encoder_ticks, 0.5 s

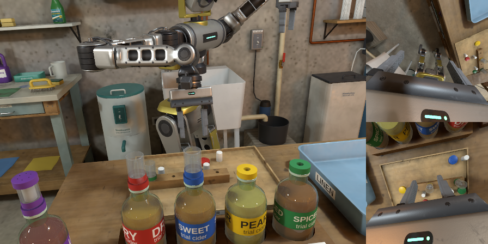R joints 88 102 -88 124 -106 84 70, 327 -473 207, 21 -22 -95, -73 -68 0, 51. L joints 136 33 -105 98 -51 97 -119, 383 128 427, 0 0 -100, 0 -100 0, 110. Torso joints 471. Base. Camera 717 -1050 529, -55 74 -38, 82 57 -5
3051,3204,1047,3460,838,3003,2847,51,3600,2428,850,3158,1469,3152,698,110,471,0,0,2048

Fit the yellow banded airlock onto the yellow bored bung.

2947,3205,939,3565,697,2874,3004,51,3600,2428,850,3158,1469,3151,698,110,471,0,0,2048
